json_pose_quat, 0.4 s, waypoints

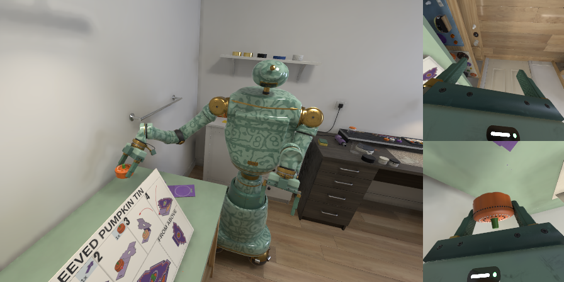R 515 -567 136, 60 -26 -76, 41 91 1, 75. L 498 109 127, 43 -8 -90, 20 98 1, 110. Base. Camera 1110 -27 657, -88 -21 -43, -26 96 7
{"right": {"position": [0.515, -0.567, 0.136], "rotation": [0.341, 0.195, 0.917, -0.069], "gripper": 0.075}, "left": {"position": [0.498, 0.109, 0.127], "rotation": [0.222, 0.098, 0.970, -0.020], "gripper": 0.110}, "base": [0.000, 0.000, 0.000]}

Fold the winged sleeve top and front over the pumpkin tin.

{"right": {"position": [0.497, -0.501, 0.134], "rotation": [0.343, 0.164, 0.923, -0.059], "gripper": 0.065}, "left": {"position": [0.497, 0.110, 0.127]}}
